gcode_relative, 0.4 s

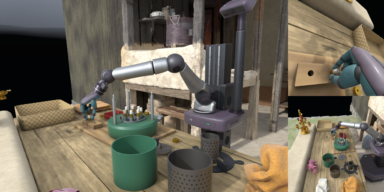R 706 -264 54, 0 0 -100, 89 -46 0, 5, tips 15 32 125, 15 61 126, 6 44 74, -10 40 66, -22 39 59. Base. Camera 1136 675 347, -64 -74 -19, -75 66 -4

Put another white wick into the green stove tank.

G91 G1 X-0.4 Y-0.3 Z0.6 A0.0 B0.0 C0.0 S0.4
M100 (thumb) 0.9 7.1 -2.5
M100 (index) 1.5 -7.3 -3.1
M100 (middle) 0.1 -0.1 -1.4
M100 (ring) 0.0 1.1 -2.0
M100 (little) 0.8 -0.2 -1.7
